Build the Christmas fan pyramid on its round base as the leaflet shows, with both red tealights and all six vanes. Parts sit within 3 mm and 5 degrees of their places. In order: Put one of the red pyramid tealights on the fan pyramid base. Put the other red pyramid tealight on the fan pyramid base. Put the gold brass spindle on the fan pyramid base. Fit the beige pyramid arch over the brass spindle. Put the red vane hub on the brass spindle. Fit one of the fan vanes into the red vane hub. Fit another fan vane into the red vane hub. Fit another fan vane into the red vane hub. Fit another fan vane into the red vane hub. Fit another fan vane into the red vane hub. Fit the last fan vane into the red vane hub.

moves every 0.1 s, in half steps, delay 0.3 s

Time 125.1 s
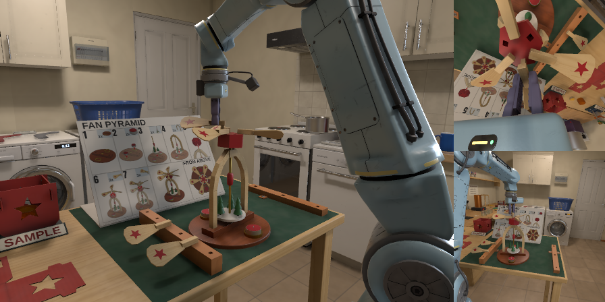C512 R494521431502600500488500401011e531459360

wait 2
R500508500
R498516498
R497518495
R497516493
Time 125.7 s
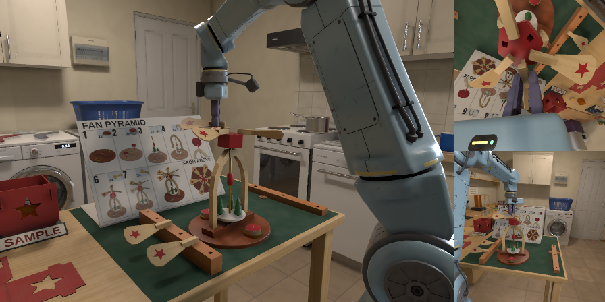C512 R494522431502600500488500401011e531459360

hold
hold
R500500500
hold
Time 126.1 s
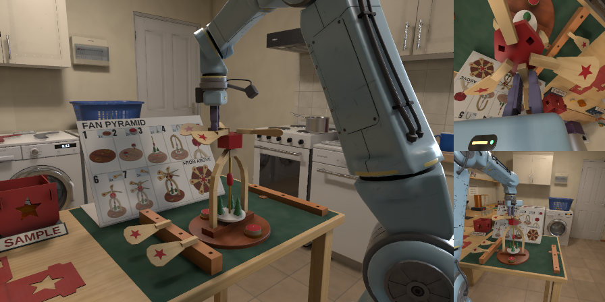C512 R493525430502600500488500401011e530459360

hold
R500500500498500500510
R500500500498500500509
R500500500500500500500
